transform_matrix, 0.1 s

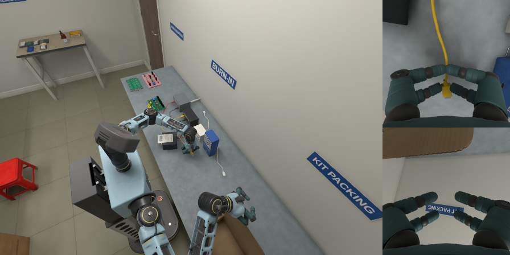R 464 -388 393, 77 -28 -58, 24 96 -14, 25, tips 19 -20 109, 19 20 109, -19 20 109, -19 -20 109. L 464 143 44, 0 0 -100, 100 -7 0, 0, tips 19 6 108, 19 -7 108, -19 -14 108, -19 14 108. Base. Camera 148 -437 1146, 30 55 -78, 89 -46 2
right matrix: -0.592 0.240 0.770 0.464 0.030 0.961 -0.276 -0.388 -0.805 -0.140 -0.576 0.393; gripper: 0.025; thumb: 0.019 -0.020 0.109; index: 0.019 0.020 0.109; middle: -0.019 0.020 0.109; ring: -0.019 -0.020 0.109
left matrix: 0.070 0.998 -0.002 0.464 0.998 -0.070 0.002 0.143 0.002 -0.002 -1.000 0.044; gripper: 0.000; thumb: 0.019 0.006 0.108; index: 0.019 -0.007 0.108; middle: -0.019 -0.014 0.108; ring: -0.019 0.014 0.108
base: 0.000 0.000 0.000

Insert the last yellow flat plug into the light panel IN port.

right matrix: -0.592 0.239 0.769 0.464 0.029 0.961 -0.276 -0.388 -0.805 -0.141 -0.576 0.393; thumb: 0.019 -0.020 0.108; ring: -0.019 -0.021 0.109
left matrix: -0.196 0.981 0.005 0.474 0.981 0.196 -0.002 0.133 -0.003 0.005 -1.000 0.045; thumb: 0.019 0.000 0.104; index: 0.019 0.002 0.102; middle: -0.019 -0.005 0.102; ring: -0.019 0.005 0.102
